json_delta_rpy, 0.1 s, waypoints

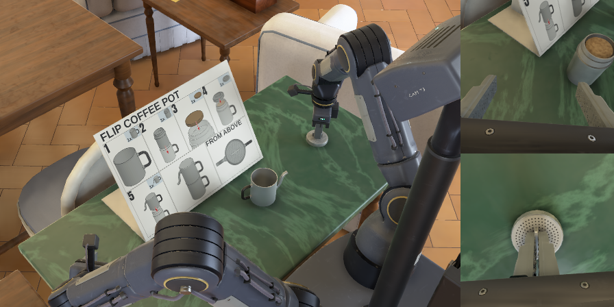R 442 -386 27, 0 0 -100, 60 -80 1, 3. L 420 327 137, 47 -64 -61, -80 -59 0, 94. Camera -210 614 1121, 50 -49 -71, -70 -72 1

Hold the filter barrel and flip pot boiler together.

{"right": {"position": {"x": -1.0, "y": 18.1, "z": 34.1}, "rotation": {"roll": 0.0, "pitch": 0.0, "yaw": 8.3}, "grip": 0.00}, "left": {"position": {"x": -23.7, "y": -30.4, "z": -12.5}, "rotation": {"roll": -6.9, "pitch": -5.1, "yaw": 0.4}}}
